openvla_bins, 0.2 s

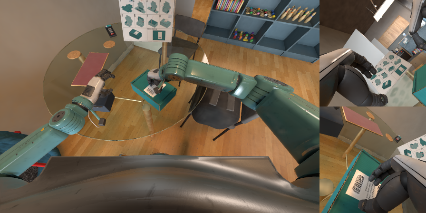R -22 -99 552, 0 47 88, -62 -69 36, 45, tips 15 17 124, 21 77 125, 4 77 125. L -224 -105 489, 17 -34 93, -25 89 37, 50, tips 15 -15 124, 21 -79 126, 4 -80 125. Base. Head 0 62. Camera 563, 0 -47 -88

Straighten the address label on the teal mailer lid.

161 129 111 128 128 128 131 128 128 128 128 128 128 128 128 128 128 128 128 128 128 128 132 128 128 128 128 128 128 128 128 128 128 128 128 128 128
